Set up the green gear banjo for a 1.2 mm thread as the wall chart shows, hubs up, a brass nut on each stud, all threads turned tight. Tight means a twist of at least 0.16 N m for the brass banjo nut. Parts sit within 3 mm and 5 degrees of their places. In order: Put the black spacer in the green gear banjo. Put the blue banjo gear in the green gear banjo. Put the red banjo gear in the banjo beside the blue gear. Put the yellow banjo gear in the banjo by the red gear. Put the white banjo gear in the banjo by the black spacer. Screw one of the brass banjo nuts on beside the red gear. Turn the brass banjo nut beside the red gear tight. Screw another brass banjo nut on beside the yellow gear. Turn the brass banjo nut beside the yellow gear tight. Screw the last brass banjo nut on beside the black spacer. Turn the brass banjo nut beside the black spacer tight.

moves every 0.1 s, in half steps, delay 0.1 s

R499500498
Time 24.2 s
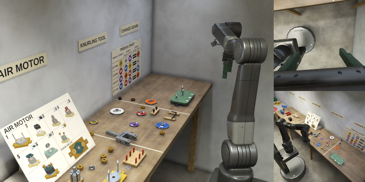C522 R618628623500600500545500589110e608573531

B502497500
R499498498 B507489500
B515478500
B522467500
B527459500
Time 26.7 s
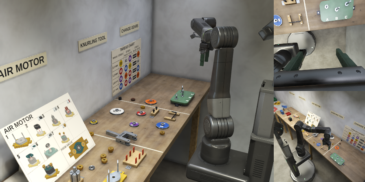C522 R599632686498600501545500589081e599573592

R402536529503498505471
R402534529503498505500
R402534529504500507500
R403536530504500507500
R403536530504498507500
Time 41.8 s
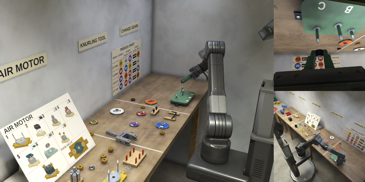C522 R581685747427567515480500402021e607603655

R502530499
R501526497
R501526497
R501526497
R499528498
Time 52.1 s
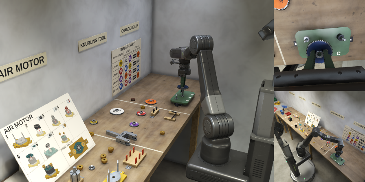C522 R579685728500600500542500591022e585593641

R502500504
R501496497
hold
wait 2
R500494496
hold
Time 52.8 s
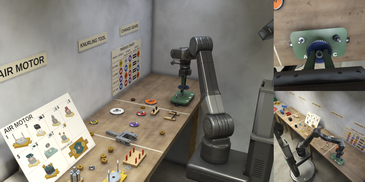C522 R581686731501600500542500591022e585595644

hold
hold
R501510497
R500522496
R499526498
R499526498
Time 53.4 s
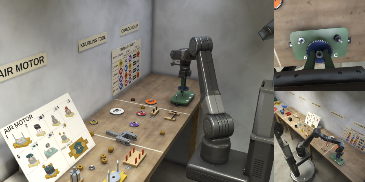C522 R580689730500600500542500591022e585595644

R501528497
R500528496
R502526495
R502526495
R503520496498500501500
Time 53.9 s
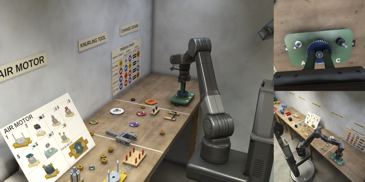C522 R580697731500600501542499591022e584598647

R502512495
hold
hold
hold
R501498497500500500514
hold
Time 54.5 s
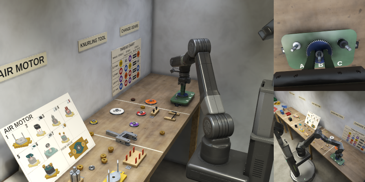C522 R580700731500600500542500591022e584599648

hold
hold
hold
R501498497
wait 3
R500468496
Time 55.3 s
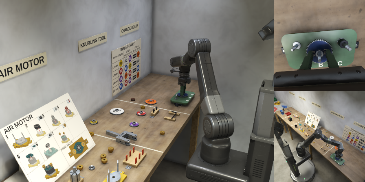C522 R580700730500600500542500591036e584599648

R493438492
R469432472
R444442451500500500506
R427458437
R420476432
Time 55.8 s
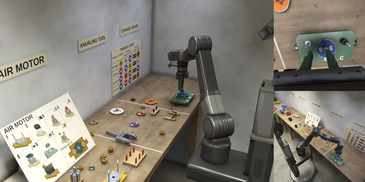C522 R574687725500600500542500591036e583593640

R418490429
R418496429
R416498430
R416498430
R416500430
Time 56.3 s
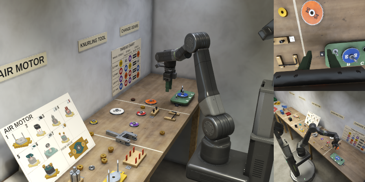C522 R550684706500600501542499591042e576586626

R418498429
R417500427
R415502428
R416510430
R420518432
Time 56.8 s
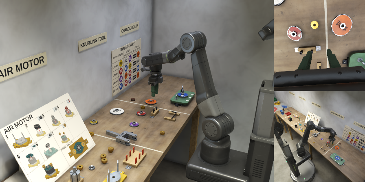C522 R527685687500600501542499591042e569584616

R428534439
R439548447
R463552466
R484544484
R497524495
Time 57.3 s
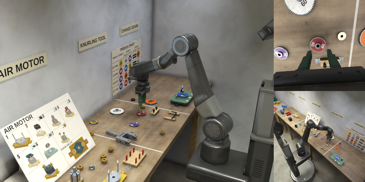C522 R509695672500600500542499591042e559587612

hold
hold
hold
hold
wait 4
R500518500
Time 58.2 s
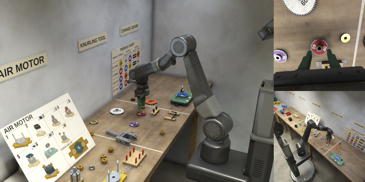C522 R508699671500600500542500591042e557587613

R500538500
R500542500
R502534499
R504518498
hold
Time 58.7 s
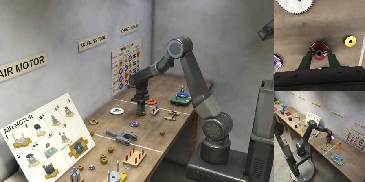C522 R508708672500600500542500591042e554590616

R501500497
R501500497500500500460
R502498499500500500460
R502498499500500500460
hold
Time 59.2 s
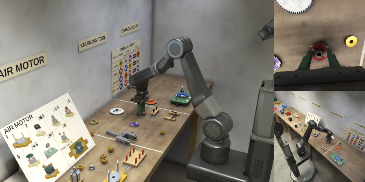C522 R508708672500600500542500591042e554591616

R499498498500500500464
hold
R502498499
hold
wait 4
R502472499
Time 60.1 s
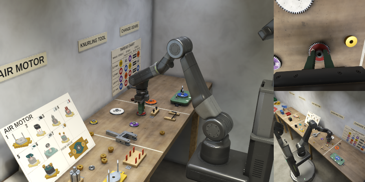C522 R508708672500600500542500591021e553591616

R503444501
R514422508
R527412520
R546418534
R564436547
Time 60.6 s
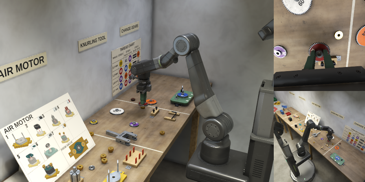C522 R512690675500600500542500591021e561586612

R576460556
R580476563
R583490564
R585496563
R585498563
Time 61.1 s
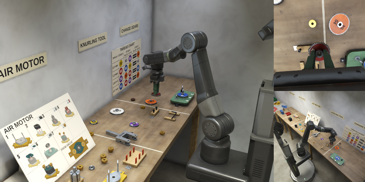C522 R534683692500600500542500591021e571584617

R585498563
R585498563
R584498561
R580502559
R575504555
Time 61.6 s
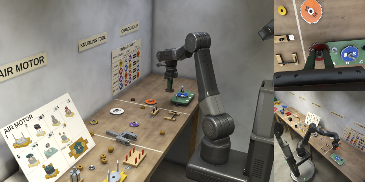C522 R557683710500600500542500591021e577586627

R557508542
R538510527
R517506511
R505500502
hold
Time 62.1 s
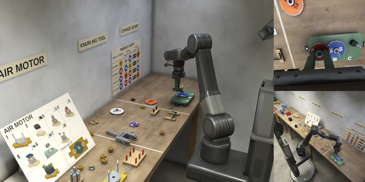C522 R568686719500600500542500591021e581590635

hold
hold
hold
R500496496
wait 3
R501520497500502500500
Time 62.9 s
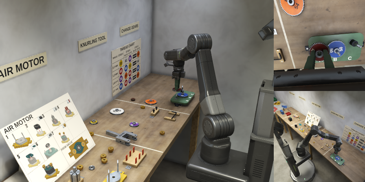C522 R568686719500600500542500591021e581590635

R501540497500504500500
R501540497
R501530497
R501526497
R501524497
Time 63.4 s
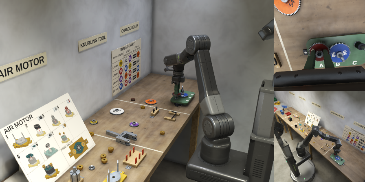C522 R568695719500600500544500590021e580592638

R501516497500496500500
R501508497500492500500
R501504497500488500500
R501504497500486500500
R501504497
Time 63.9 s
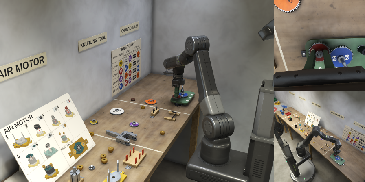C522 R568699719500600500537500593021e579593640

R501504497
hold
hold
hold
R501498497500500500515
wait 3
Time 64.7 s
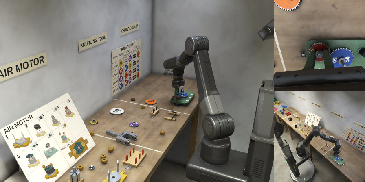C522 R568701719500600500535500594021e579594640

hold
hold
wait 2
R500470496
R493440492
R468430479503500501500
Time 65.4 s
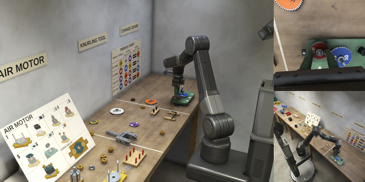C522 R568696718500600499535500594036e580593639

R440440462503500501506
R420460450500500500500
R413478445
R410490444
R409494442500502500500
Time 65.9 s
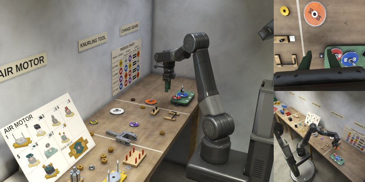C522 R549685707500600500535500594042e575587628

R409498442
R408498443
R409498442499502503500
R409498442
R409498442500502500500
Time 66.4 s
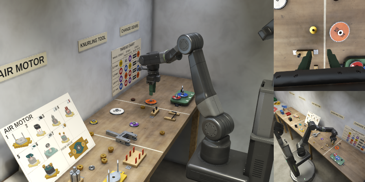C522 R523685691500600500537500593042e567586620

R409500442500502500500
R409500442
R409498442500502500500
R409498442
R410500444499502503500
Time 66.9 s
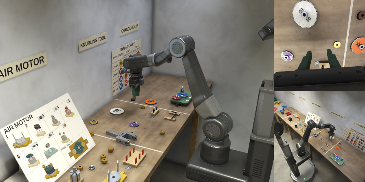C522 R497685676501600500539499592042e556588614

R410498444499502503500
R410498444
R409500442500502500500
R409500442
R410500444
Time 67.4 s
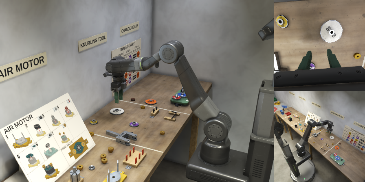C522 R472685660501600500540499592042e543594609

R410504444
R410510444499502503500
R414520447
R422536454500502500500
R435548460
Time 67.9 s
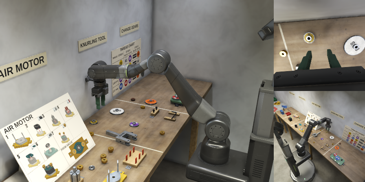C522 R447688645500600500541500591042e528605603

R459550475
R484542488
R498522496
R502506499
hold
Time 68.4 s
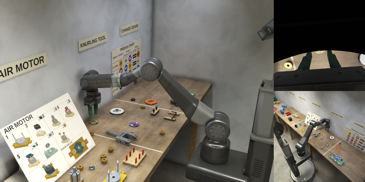C522 R439699641501600500542499591042e519614602

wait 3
R504498503
hold
R504498503
R503498501
hold
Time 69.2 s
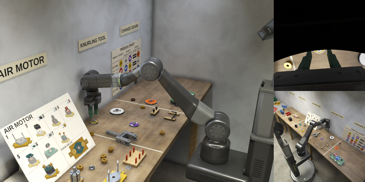C522 R439699641500600500542500591042e519614602

R502502499
R502518499
R502534499
R502538499
R500532500
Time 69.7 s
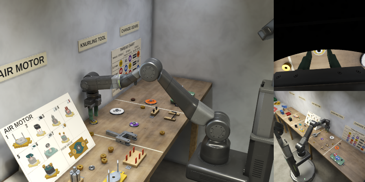C522 R439703641501600500542500591042e518615602

R503518501
R503506501
hold
R502498499500500500460
R502498499500500500460
R502498499500500500460
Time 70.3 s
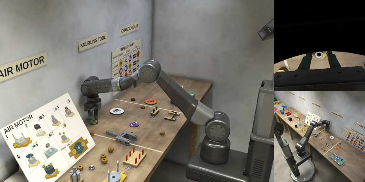C522 R439708641501600500542500591042e517617602

hold
R503498501501500502468
hold
hold
hold
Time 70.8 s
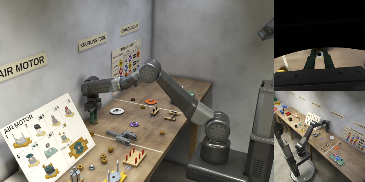C522 R439708641500600501542499591021e517617602

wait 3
R502470499
R505442502
R519418510
R535408522
R556418536
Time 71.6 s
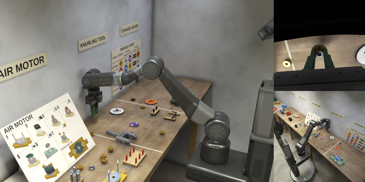C522 R441695643500600501542499591021e520612602

R575440546
R589462554
R592480557
R593492558
R593496558
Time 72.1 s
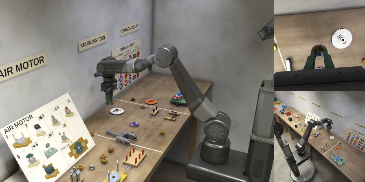C522 R463683657500600500542500591021e536599606

R595496557
R595498557
R595498557
R595498557
R593496558
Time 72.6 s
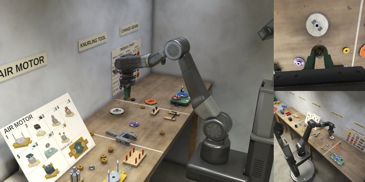C522 R489683673500600500542500591021e550591612

R593498558
R595498557
R595498557
R595496557
R592496557
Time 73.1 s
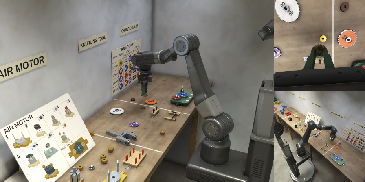C522 R516683690500600500542500591021e562587618

R592498557
R595498557
R595498557
R594498556
R592498557
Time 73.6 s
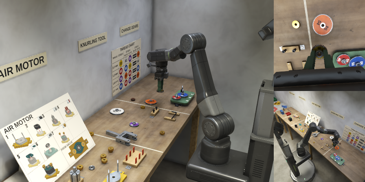C522 R542683706500600500542500591021e571587626

R592496557
R594498556
R594500556
R592502555
R584504550
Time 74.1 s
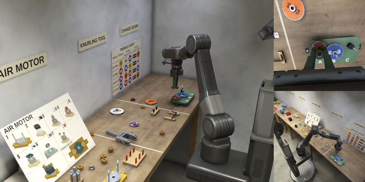C522 R568683723500600500542500591021e580591636

R564508538
R543512524
R522506511
hold
hold
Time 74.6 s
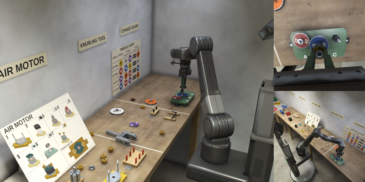C522 R581686731500600501542500591021e585595643

R499498498
R499500498
R500510496
R500520496
R501524497
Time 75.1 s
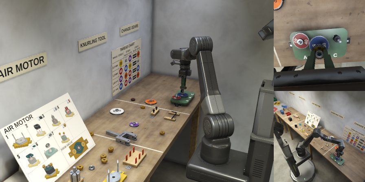C522 R580688731500600500542500591021e585595644

R501524497
R501524497
R499524498
R499518498
R501510497500500500500
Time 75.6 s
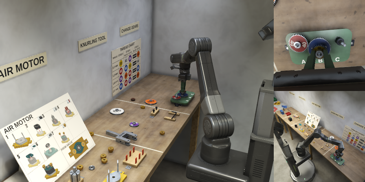C522 R580695731500600500542500591021e585597646

R501504497
hold
hold
R501498497500500500515
hold
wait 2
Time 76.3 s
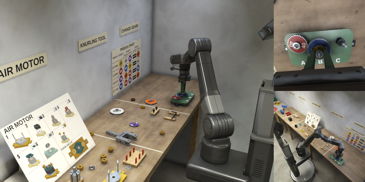C522 R580696731500600500542500591021e584598647

hold
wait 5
R498498496
hold
R500498496
hold
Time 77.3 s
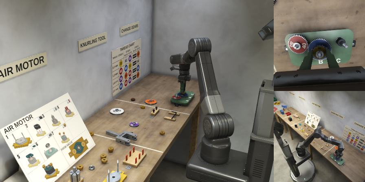C522 R580696730500600500542500591036e584597647

hold
R489472492
R473448485
R446446472
R422460461500500500506
R406476453
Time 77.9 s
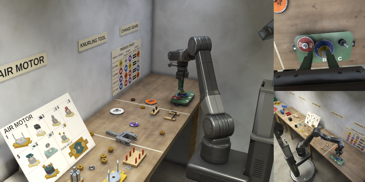C522 R574688727500600500542500591036e582594642

R402488451
R402494451
R403496453
R403498453
R402500451
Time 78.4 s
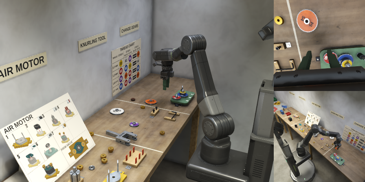C522 R547684715500600501542499591042e572591632

R402498451
R402498451
R404498450
R404498450
R403498453
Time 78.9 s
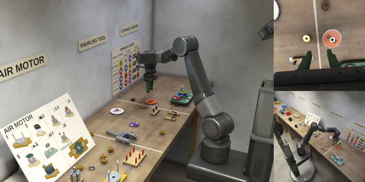C522 R519685702501600500542499591042e561592626

R403500453
R402500451
R402502451
R403510453
R406518453
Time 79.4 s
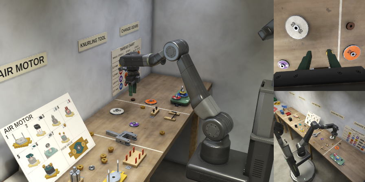C522 R492685688501600500542499591042e548596622

R415534457
R430548463
R455550477
R480544488
R496524497
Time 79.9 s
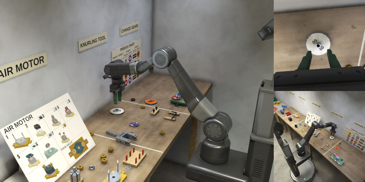C522 R471695678501600500542499591042e535605620

hold
R502498499
hold
R502502499
R502518499
